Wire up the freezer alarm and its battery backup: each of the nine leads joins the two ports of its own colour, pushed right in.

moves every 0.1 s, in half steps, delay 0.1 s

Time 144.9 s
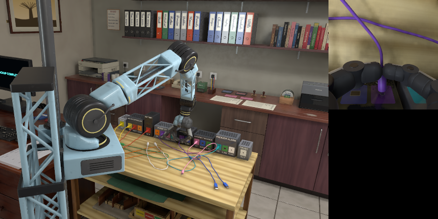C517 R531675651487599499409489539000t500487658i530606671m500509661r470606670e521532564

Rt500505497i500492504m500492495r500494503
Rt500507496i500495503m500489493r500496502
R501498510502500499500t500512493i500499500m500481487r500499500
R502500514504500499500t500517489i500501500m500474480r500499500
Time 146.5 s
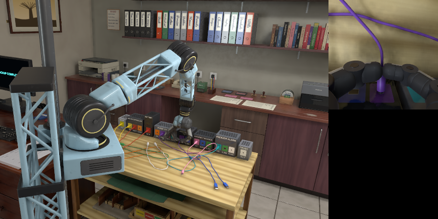C517 R531676652489599502408489538000t500487659i530595676m500508661r470595676e521532564

R500494506
R497496503
hold
hold
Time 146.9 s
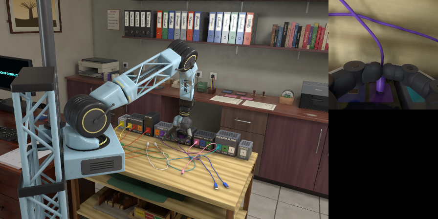C517 R531676651489599503408489538000t500487659i530595676m500508661r470595676e521531564

R501498510
R504496515
R505492526
R508488535
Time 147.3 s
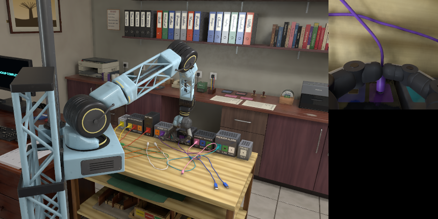C517 R531676651489599502408489538000t500487659i530595676m500508661r470595676e521531564

R509488541
R511490541
hold
R513490540
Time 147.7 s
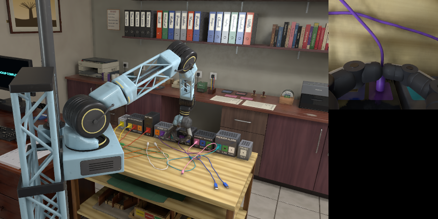C517 R531675652489599501408489538000t500487659i530595676m500508661r470595677e520533565

hold
hold
R507494527t500509494m500485490
R502494516t500501500m500499500
R498496507t500499500m500501500
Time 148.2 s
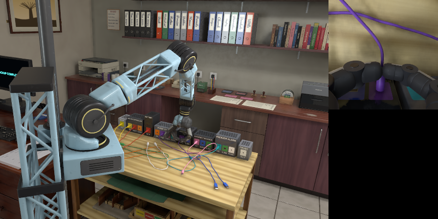C517 R531675652489599502408489538000t500487659i530595676m500508661r470595677e520532565

R496496501
R496496501t500499499m500502500
R498496499t500499499m500502500
Rt500495499i500502499m500505500r500502499
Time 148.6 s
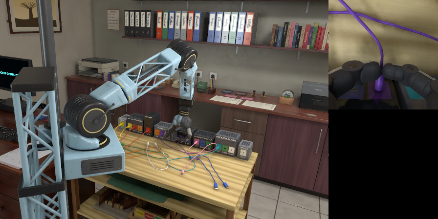C517 R530675652489599503408489538001t500485659i530595676m500509661r470595677e520530564

Rt500491499i500514493m500509499r500516491
Rt500494499i500520489r500517491
Rt500498500i500519488m500505499r500516490
Rt500502500i500515489m500501500r500515489
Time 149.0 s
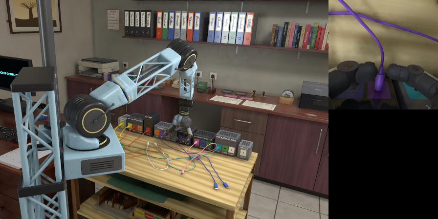C517 R530674652489599503408489537015t500478658i530611668m500517660r470610669e520530564

R498500499i500510492r500512491
R497502497t500503500i500508494m500498500r500510492
R499502496t500505500m500495500
Rm500495500
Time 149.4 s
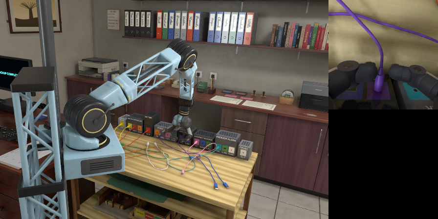C517 R530675652489599503408489537012t500481658i530624658m500517660r470623659e520530564

Rt500504500m500495500
Rt500504500m500495500
Rm500495500
Rt500501500m500495500
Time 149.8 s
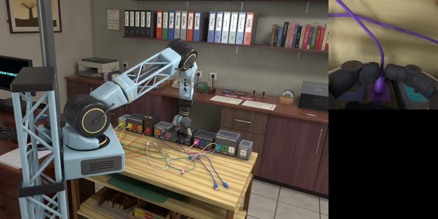C517 R530675651489599503408489537002t500486658i530625657m500510660r470624657e520530563

Rt500502498i500498502m500495497r500498501
Rt500508494i500495504m500487490r500495504
R501498502t500513490i500493506m500480484r500493506
R501496504t500514491i500493506r500492506
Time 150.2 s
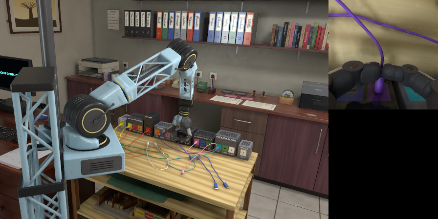C517 R530675651489599503408489537000t500486658i530621660m500508659r470621660e520530564

R504494507t500516490i500492506m500476483r500492506
R505496511t500517489i500492506m500475482r500492506
R508496514t500517489i500492506r500492505
R509496516t500518489i500492505m500474481r500492505
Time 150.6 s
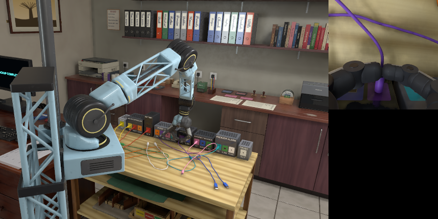C517 R530675652489599502408489537000t500487658i530612667m500508660r470612667e520531564

R510496520r500492505
R513496523i500497502r500492505
R514496529t500518488i500495503m500473480r500492504
R515496531
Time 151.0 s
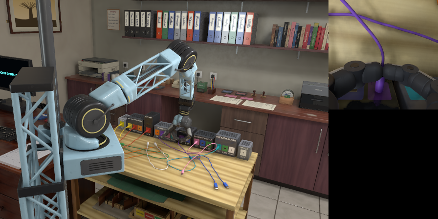C517 R530675652489599502408489538000t500488658i530606671m500508660r470603673e520531564

R512498530i500498501r500496502
R512498528504500499500i500499500r500496502
hold
Ri500498501r500497501
